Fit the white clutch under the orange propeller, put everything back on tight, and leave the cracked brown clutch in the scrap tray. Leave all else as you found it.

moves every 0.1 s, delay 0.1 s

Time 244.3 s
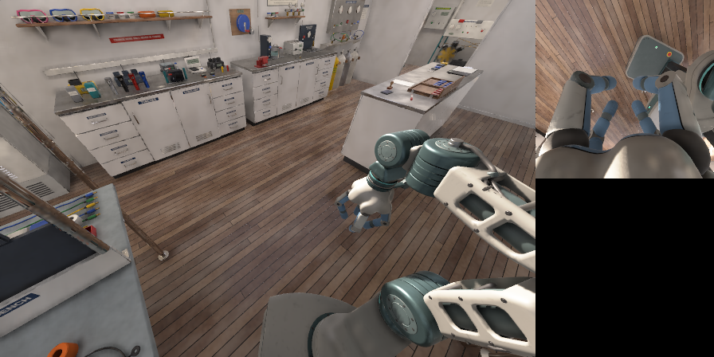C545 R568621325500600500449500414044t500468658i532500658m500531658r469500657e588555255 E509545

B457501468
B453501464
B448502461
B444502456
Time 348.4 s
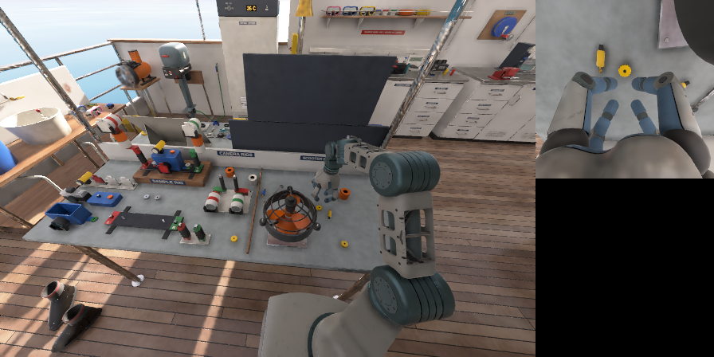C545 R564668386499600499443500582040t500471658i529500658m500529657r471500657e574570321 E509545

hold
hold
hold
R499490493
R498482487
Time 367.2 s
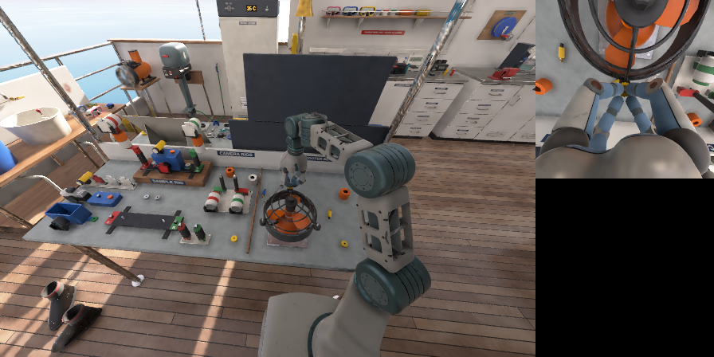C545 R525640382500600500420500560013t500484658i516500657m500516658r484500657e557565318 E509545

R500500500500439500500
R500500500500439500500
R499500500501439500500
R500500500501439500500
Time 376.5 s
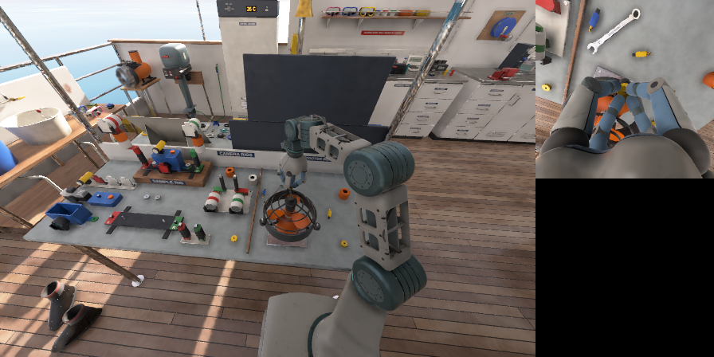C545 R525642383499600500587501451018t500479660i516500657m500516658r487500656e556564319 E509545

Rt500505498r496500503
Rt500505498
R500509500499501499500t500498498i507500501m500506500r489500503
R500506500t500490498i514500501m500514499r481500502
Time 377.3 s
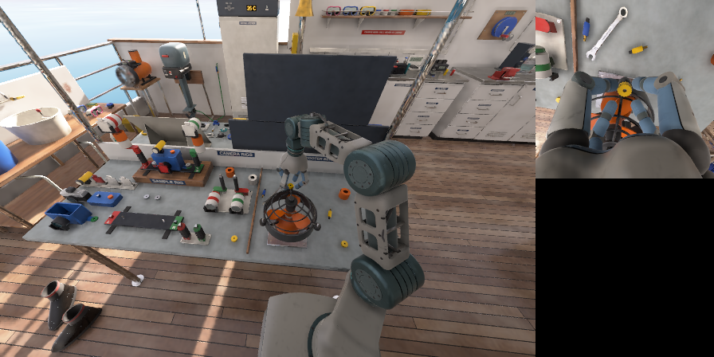C545 R525640382500600500580500440038t500472656i531500658m500529657r465500659e556563318 E509545

Rt500501501i496500500r507500499
Rr505500499
hold
R500499500t500498500i502500500m500502500r499500500
R499492500500497500500
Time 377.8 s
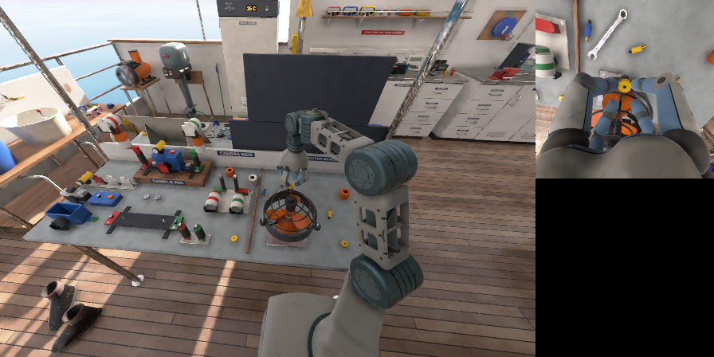C545 R525637382500600500580500440036t500473657i527500658m500527658r472500658e556562317 E509545

R498485499500490500500
R491483494500475500500
R481486488500459500500
R465490478500449500500
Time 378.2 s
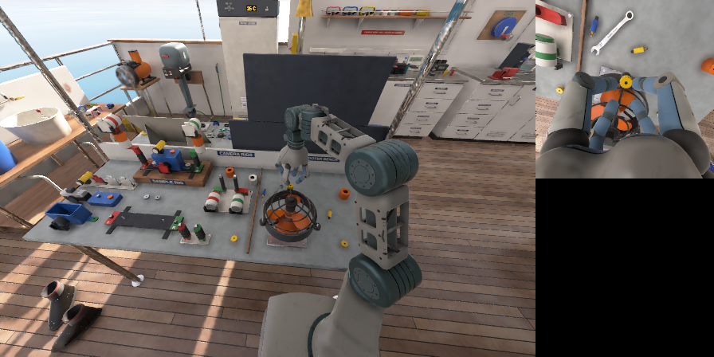C545 R524632381500600500589500455039t500471657i530500658m500529658r471500658e556562316 E509545

R453495470500445500500
R445502465500446500500
R443508464500450500500
R444515463500453500500e477505495
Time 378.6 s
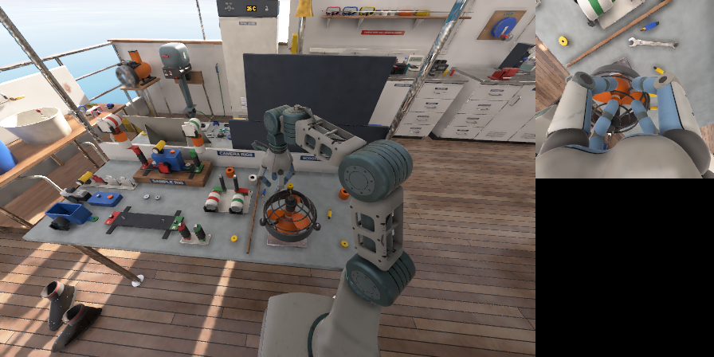C545 R506630370500600500595500530040t500471657i530500658m500529658r471500658e550560312 E509545

R445522464500454500500
R449530467499453500500
R452537470499453500500
R460547475500455501500
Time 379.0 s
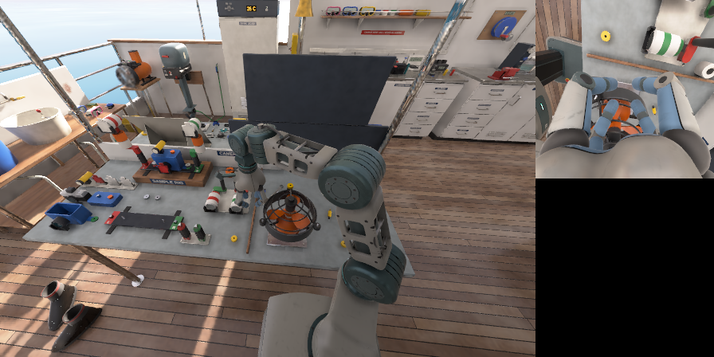C545 R482639354501600500554500584040t500471657i530500658m500529658r471500658e538562311 E509545

R469554479500457501500
R481553487500464501500
R490547494500473501500
R497533498500483501500
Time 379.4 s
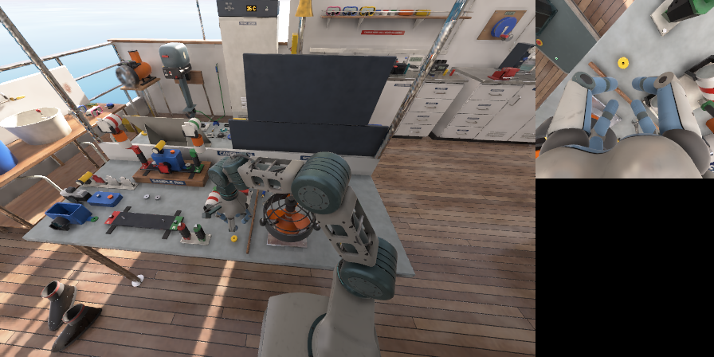C545 R469660345501600500495500600040t500471657i530500658m500529658r471500658e527568312 E509545

R500520500500490501500
R501509501
hold
hold
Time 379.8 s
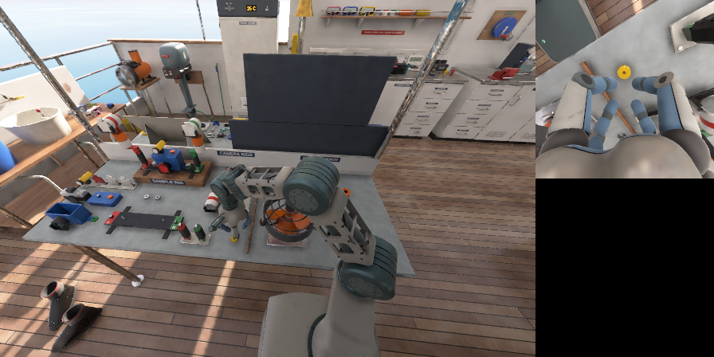C545 R468670345500600500477500597040t500471657i530500658m500529658r471500658e524571313 E509545

R500500500
R499501498
R496506492
R493513486e494507496
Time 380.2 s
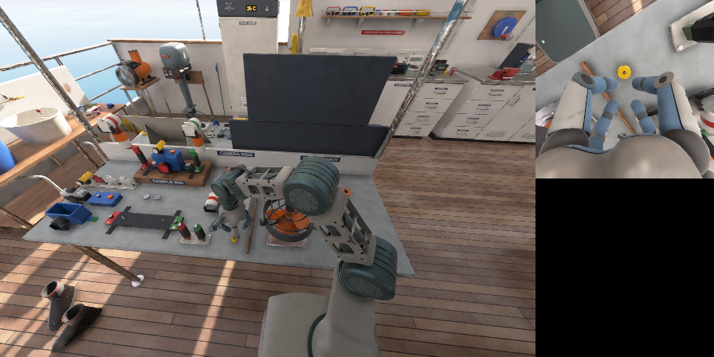C545 R468670344500600500478500597040t500471657i530500658m500529658r471500658e524571313 E509545

R492520486
R494522490
R497520495
R499516498
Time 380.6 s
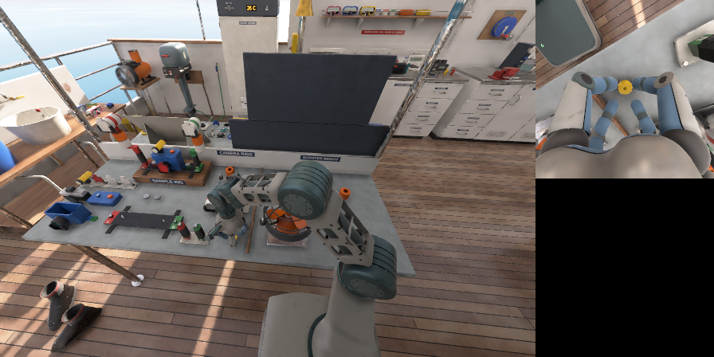C545 R465677339500600500478500597040t500471657i530500658m500529658r471500658e520574312 E509545

R501509499
R500503500
hold
hold
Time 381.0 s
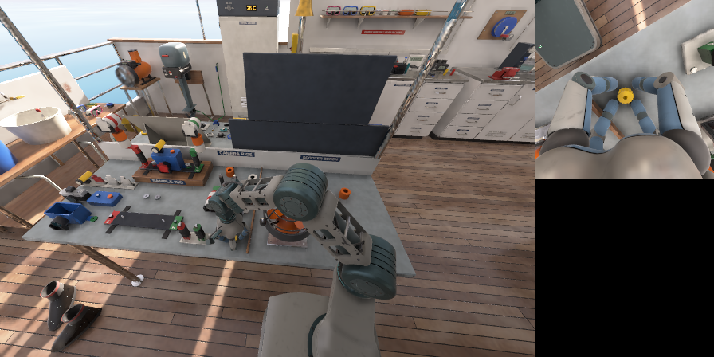C545 R465682339500600500478500597040t500471657i530500658m500529658r471500658e518576312 E509545

Rt500512500i487500500m500488500r513500500
hold
Rt500512500i487500500m500487500r513500500
Rt500502498i495500497m500495497r505500497
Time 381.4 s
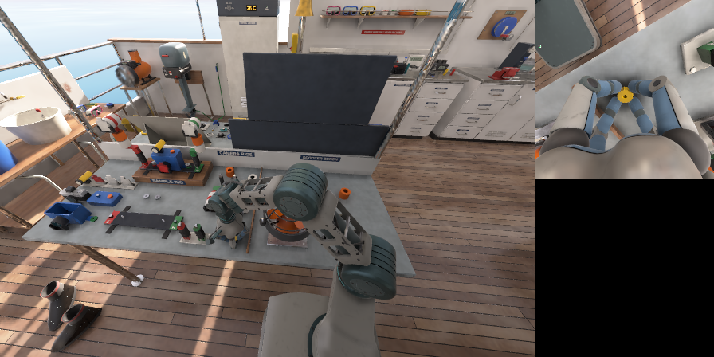C545 R465681339500600500478500597024t500479658i522500659m500522659r479500659e518576313 E509545

Rt500505495i490500493m500489493r510500493
Rt500509494i484500490m500484490r516500490
Ri485500492m500485492r515500492
Rt500508497m500486493r514500493
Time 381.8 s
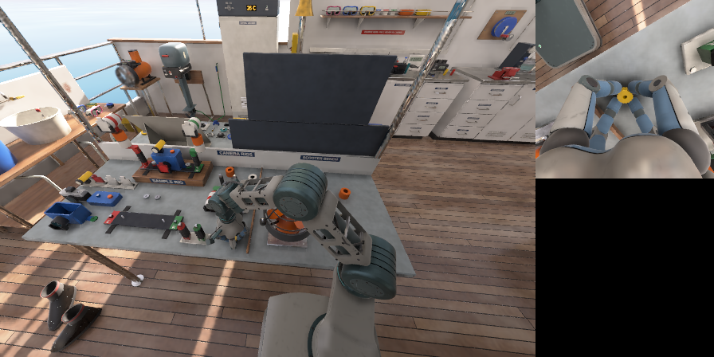C545 R465682339500600500478500597022t500480656i520500657m500521657r480500657e518576312 E509545

Ri486500493
hold
hold
R500488500
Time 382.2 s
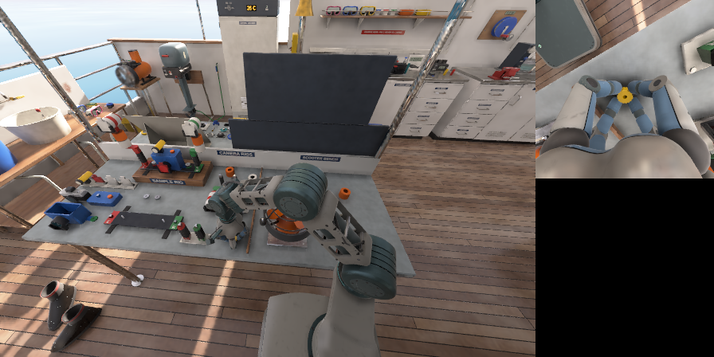C545 R465682339500600500478500597022t500480657i520500657m500521657r480500657e518576313 E509545

R501474500500496500500
R503458500500480500500
R507448500500462500500
R513443500500449500500
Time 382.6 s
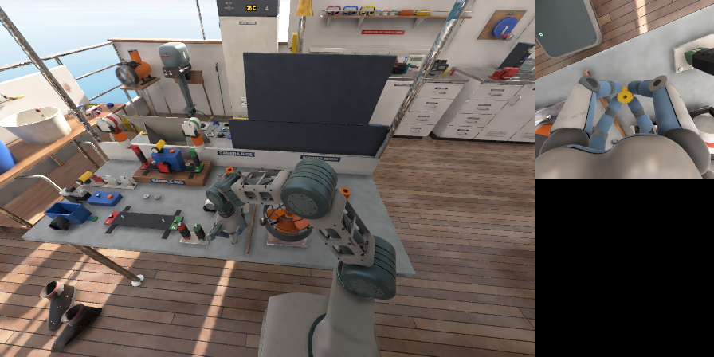C545 R466669339499600500459500591022t500480657i520500657m500521657r480500657e522571311 E509545

R521443501500443499500
R528447501500441499500
R531453502500441499500
R534463501500441499500
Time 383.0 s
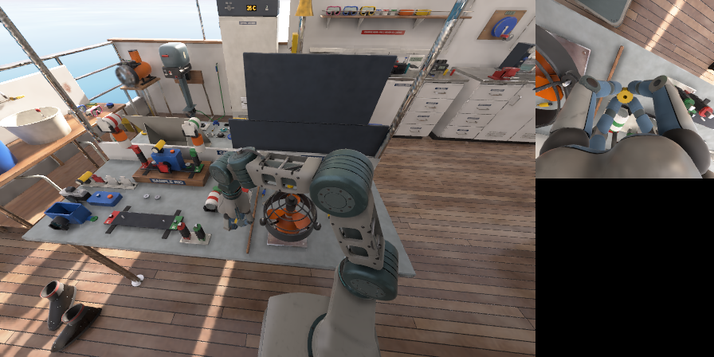C545 R475645339499600500405499532022t500480657i520500657m500521657r480500657e535562306 E509545

R535474502500441499500
R533485501500441499500
R530494501500441499500
R524501501500441499500
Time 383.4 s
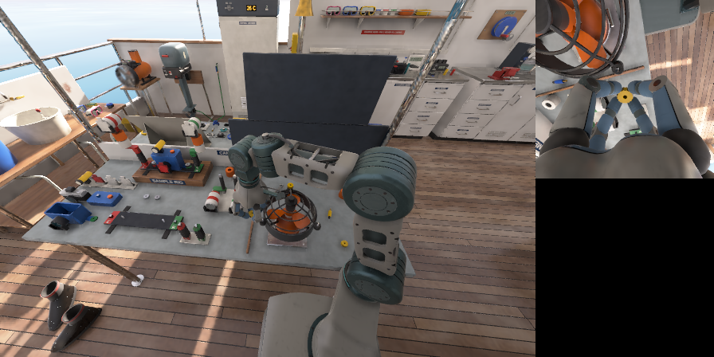C545 R489636340500600500414500449022t500480657i520500657m500521657r480500657e547557301 E509545

R518505501500444500500
R511508500500455500500
R505509500500470499500
R501507500500485499500
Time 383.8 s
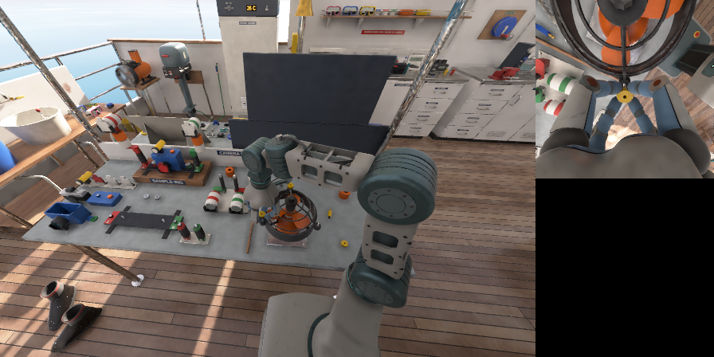C545 R496638340500600500469500405022t500480657i520500657m500521657r480500657e553556299 E509545

hold
hold
hold
R500502500500500500500
